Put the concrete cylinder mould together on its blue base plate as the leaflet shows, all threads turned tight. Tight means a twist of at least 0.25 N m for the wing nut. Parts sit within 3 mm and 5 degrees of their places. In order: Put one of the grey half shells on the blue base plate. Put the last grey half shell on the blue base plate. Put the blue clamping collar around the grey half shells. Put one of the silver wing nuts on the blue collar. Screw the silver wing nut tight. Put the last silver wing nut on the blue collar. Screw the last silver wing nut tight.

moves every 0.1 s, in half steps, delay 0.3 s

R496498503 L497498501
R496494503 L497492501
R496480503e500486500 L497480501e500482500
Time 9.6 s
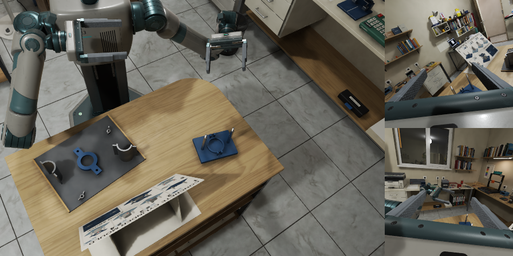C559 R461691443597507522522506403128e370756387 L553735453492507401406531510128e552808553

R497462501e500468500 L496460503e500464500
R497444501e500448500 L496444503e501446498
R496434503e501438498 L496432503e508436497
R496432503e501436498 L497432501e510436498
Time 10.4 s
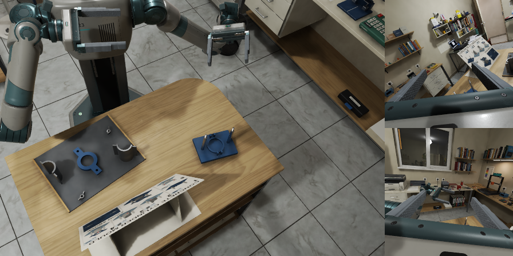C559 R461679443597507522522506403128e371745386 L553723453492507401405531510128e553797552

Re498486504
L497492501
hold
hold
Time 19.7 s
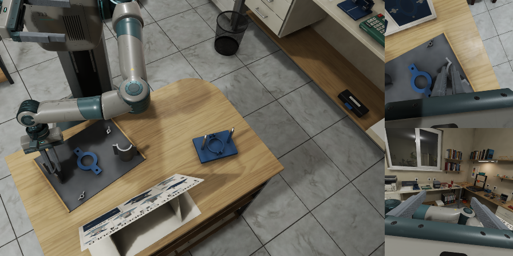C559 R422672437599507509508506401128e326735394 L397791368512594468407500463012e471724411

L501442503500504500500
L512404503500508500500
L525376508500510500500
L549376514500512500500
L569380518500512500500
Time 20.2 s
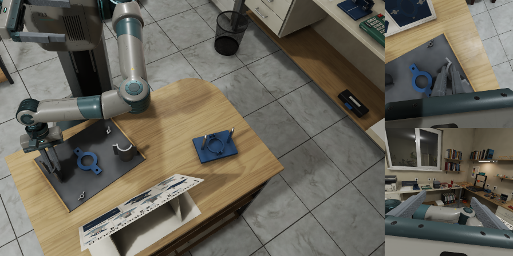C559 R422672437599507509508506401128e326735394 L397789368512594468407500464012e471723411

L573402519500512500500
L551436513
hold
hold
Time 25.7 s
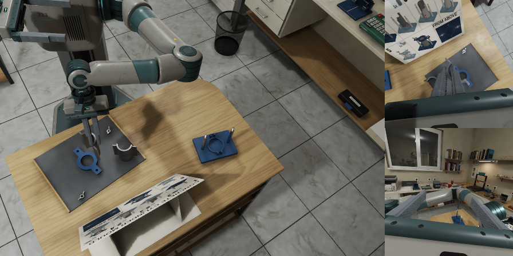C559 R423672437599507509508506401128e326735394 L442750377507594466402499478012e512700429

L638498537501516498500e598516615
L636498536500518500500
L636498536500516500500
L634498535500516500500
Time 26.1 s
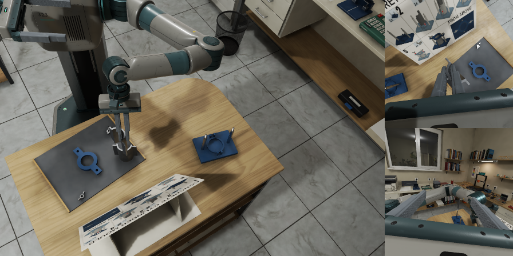C559 R423672437599507509508506401128e326735394 L465751382503594466401499488012e532704446

L636498536499516497500
L634498535499516497500
L635498538500516500500
L636498536500516500500e534508605
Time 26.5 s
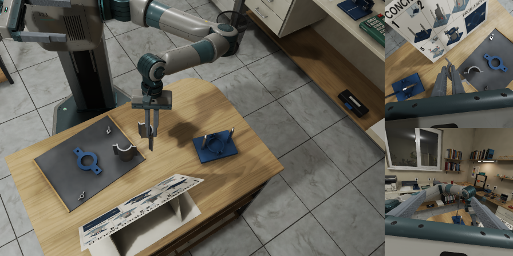C559 R423672438599507509508506401128e326735394 L489751388500594466400499498012e546707467

L636496536500516500500
L636496536498516499500
L633496537498516499500
L636498536498516499500
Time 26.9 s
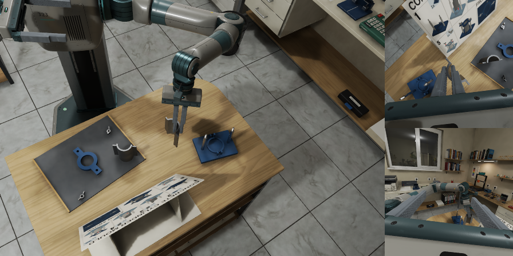C559 R423672437599507509508506401128e326736394 L512752393497594466400499508012e554711486

L634498535501516498500
L628498534501516498500
L618496532501514498500
L594496527498512499500
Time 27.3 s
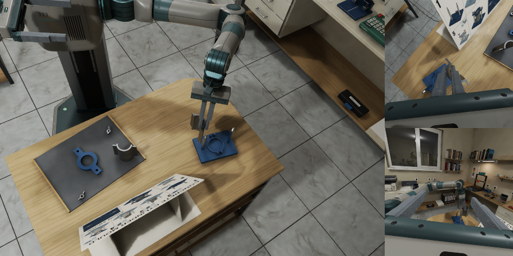C559 R423671438599507509508506401128e326736394 L535752399493594466402499518012e557712501

L567496521500508500500
L538496514
hold
hold
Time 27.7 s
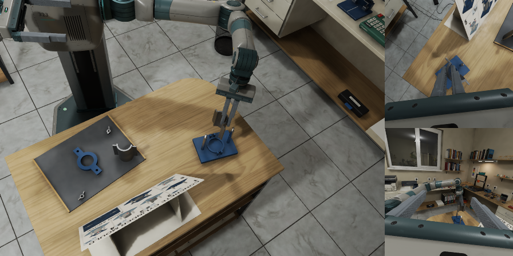C559 R423672437599507509508506401128e326736394 L555753404491594466403500526012e558713508

hold
hold
hold
hold
hold
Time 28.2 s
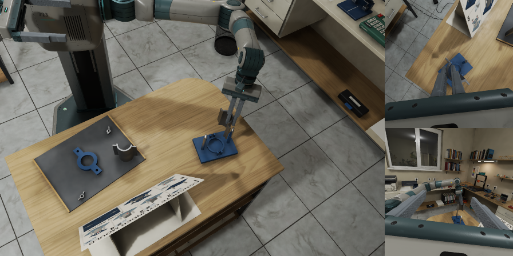C559 R423672437599507509508506401128e326736394 L558753405490594467404500527012e558713509

L495492502
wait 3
L497516507
L498544513500498500500
L498576513
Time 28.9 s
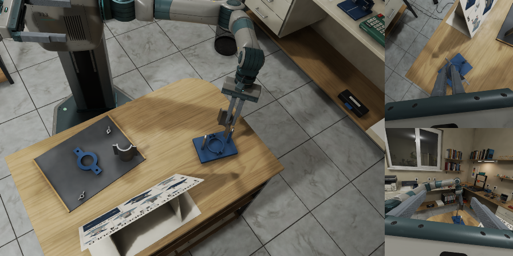C559 R423672437599507509508506401128e326736394 L558753405490594467404500527012e558713509

L497592510
L497600505
L498598504
L498584504
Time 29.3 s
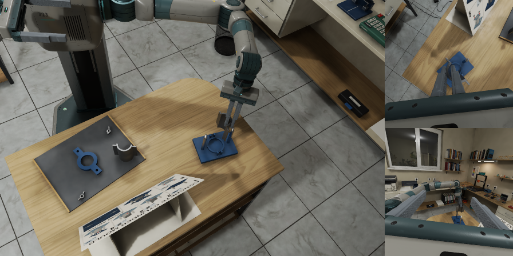C559 R423672438599507509508506401128e326736394 L558762406491594467403500526012e558714511

L498562504
L496534503
L496514503
hold
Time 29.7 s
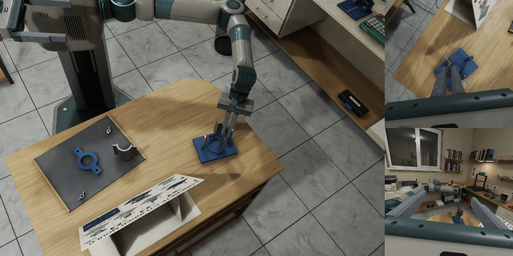C559 R423672437599507509508506401128e326736394 L558779406491594467403500526012e558717513

hold
hold
hold
L498496504499498502500
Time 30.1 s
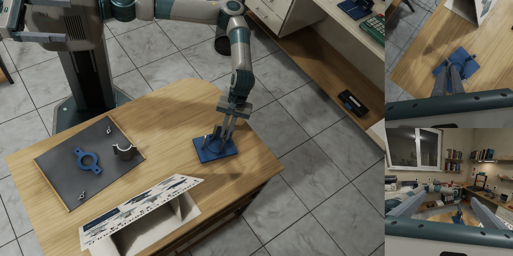C559 R423672437599507509508506401128e326736394 L558782406491594467403500526012e558718514

L498500504
L500504504
L498506504
L498506504
L496506503
L496506503
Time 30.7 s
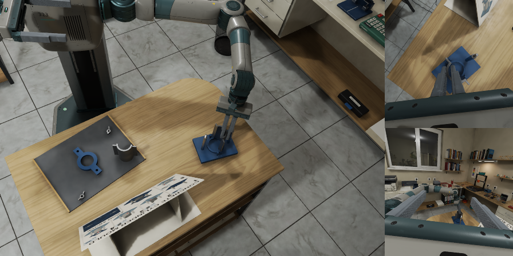C559 R423672437599507509508506401128e326736394 L558784406490594467403499525012e558718514

L496508503
L499508502e502498496
L499508502e500496496
L499506502
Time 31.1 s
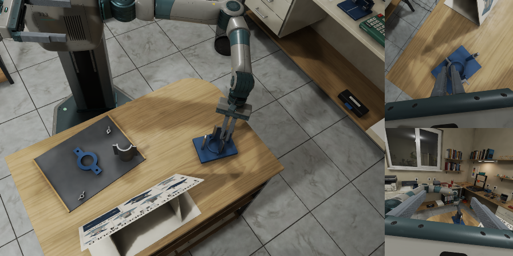C559 R423672437599507509508506401128e326736394 L558786406490594467403499525012e558718514

L498506504
L496506503
L496508503
L499494502
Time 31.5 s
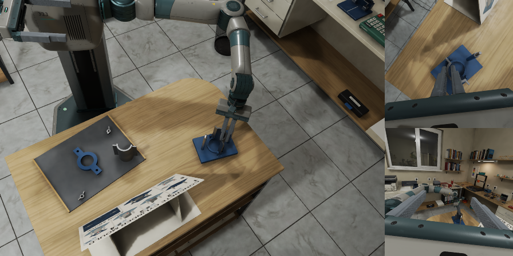C559 R423672437599507509508506401128e326736394 L559788406490594466403499525012e558718514

hold
L499494502
hold
L496494503
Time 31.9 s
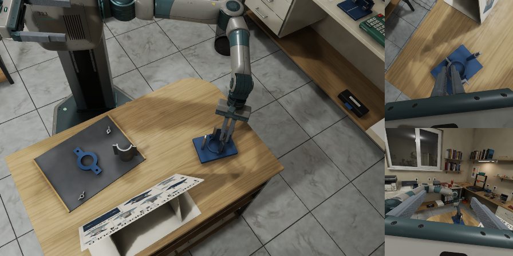C559 R423672438599507509508506401128e326736394 L559788406491594467403499525012e558718514

hold
L496494503500500500511
L496498503498500499500
hold
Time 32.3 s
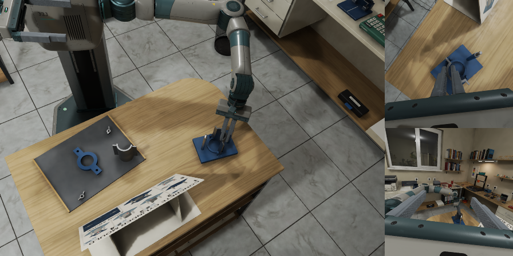C559 R423672437599507509508506401128e326736394 L559788406490594467403499525012e558718514

hold
hold
hold
hold
